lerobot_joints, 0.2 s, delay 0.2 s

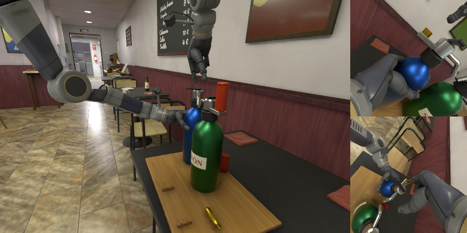R joints 24 100 -106 83 88 -51 6, 553 -54 351, 3 -27 -96, 60 77 -20, 55, tips 15 -2 125, 15 93 127, 6 43 74, -10 40 66, -21 39 60. L joints -13 30 19 32 85 -60 -35, 560 -55 172, -18 -96 -21, -98 18 0, 86, tips 15 6 124, 21 -95 125, 4 -95 126, -13 -96 122, -28 -95 107. Torso joints 717. Base. Camera 33 -382 409, 73 61 -32, 65 -76 2
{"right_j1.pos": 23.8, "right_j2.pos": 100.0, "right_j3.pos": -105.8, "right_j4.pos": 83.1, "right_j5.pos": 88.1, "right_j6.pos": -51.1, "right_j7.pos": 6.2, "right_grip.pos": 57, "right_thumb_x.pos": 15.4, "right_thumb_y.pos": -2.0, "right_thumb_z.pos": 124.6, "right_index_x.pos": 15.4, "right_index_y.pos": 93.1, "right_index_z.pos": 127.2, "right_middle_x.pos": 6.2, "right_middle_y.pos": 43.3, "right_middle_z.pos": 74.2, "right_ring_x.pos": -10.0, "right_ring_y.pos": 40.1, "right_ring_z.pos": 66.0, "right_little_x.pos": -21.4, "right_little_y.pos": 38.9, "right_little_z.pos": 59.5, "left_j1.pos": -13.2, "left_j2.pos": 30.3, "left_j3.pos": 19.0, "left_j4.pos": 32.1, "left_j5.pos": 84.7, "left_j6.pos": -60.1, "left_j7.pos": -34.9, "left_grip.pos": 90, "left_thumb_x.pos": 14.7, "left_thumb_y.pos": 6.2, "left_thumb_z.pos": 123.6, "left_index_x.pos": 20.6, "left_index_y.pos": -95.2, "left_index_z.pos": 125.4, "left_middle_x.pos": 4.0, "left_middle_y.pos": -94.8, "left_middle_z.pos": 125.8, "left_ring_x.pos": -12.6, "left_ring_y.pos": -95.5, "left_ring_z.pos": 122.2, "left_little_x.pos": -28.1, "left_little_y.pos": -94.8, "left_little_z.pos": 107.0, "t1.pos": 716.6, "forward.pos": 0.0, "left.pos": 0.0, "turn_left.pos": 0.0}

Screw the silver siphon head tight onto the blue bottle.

{"right_j1.pos": 26.7, "right_j2.pos": 100.1, "right_j3.pos": -110.4, "right_j4.pos": 93.1, "right_j5.pos": 66.7, "right_j6.pos": -39.3, "right_j7.pos": 14.5, "right_grip.pos": 48, "right_thumb_x.pos": 15.4, "right_thumb_y.pos": 3.2, "right_thumb_z.pos": 125.1, "right_index_x.pos": 15.4, "right_index_y.pos": 95.6, "right_index_z.pos": 126.2, "right_middle_x.pos": 6.1, "right_middle_y.pos": 43.2, "right_middle_z.pos": 73.8, "right_ring_x.pos": -10.0, "right_ring_y.pos": 40.0, "right_ring_z.pos": 66.2, "right_little_x.pos": -20.8, "right_little_y.pos": 38.3, "right_little_z.pos": 59.0, "left_j1.pos": -13.2, "left_j2.pos": 30.4, "left_j3.pos": 19.0, "left_j4.pos": 32.1, "left_j5.pos": 84.6, "left_j6.pos": -60.2, "left_j7.pos": -34.6, "left_grip.pos": 74, "left_thumb_x.pos": 14.6, "left_thumb_y.pos": -40.8, "left_thumb_z.pos": 122.6, "left_index_x.pos": 20.6, "left_index_y.pos": -75.1, "left_index_z.pos": 126.5, "left_middle_x.pos": 4.1, "left_middle_y.pos": -71.3, "left_middle_z.pos": 122.5, "left_ring_x.pos": -11.4, "left_ring_y.pos": -86.2, "left_ring_z.pos": 122.9, "left_little_x.pos": -27.5, "left_little_y.pos": -89.3, "left_little_z.pos": 109.5, "t1.pos": 716.0, "forward.pos": 0.0, "left.pos": 0.0, "turn_left.pos": 0.0}
